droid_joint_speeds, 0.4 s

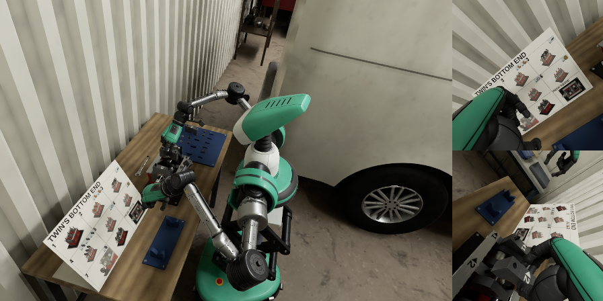R joints 117 47 -99 109 112 -52 -37, 479 -36 221, 25 0 -97, 0 100 0, 16, tips 16 32 124, 24 63 125, 6 63 125, -10 42 56, -22 42 51. L joints 101 101 -63 134 90 -81 34, 381 340 282, -1 1 -100, -100 1 1, 22, tips 15 -21 124, 15 -73 125, 6 -43 74, -10 -40 66, -21 -39 60. Torso joints 230. Base. Camera 96 935 1112, 9 -77 -63, -96 -23 14

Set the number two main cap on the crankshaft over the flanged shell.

[-0.03, 0.00, -0.01, 0.01, -0.03, 0.03, 0.00, 0.99, 0.000, 0.000, 0.000, 0.000, 0.000, 0.000, 0.000, 0.000, 0.000, 0.000, 0.000, 0.000, 0.000, 0.000, 0.000, 0.00, 0.00, 0.00, 0.00, 0.00, 0.00, 0.00, 0.77, 0.000, 0.000, 0.000, 0.000, 0.000, 0.000, 0.000, 0.000, 0.000, 0.000, 0.000, 0.000, 0.000, 0.000, 0.000, 0.000, 0.000, 0.000, 0.000]
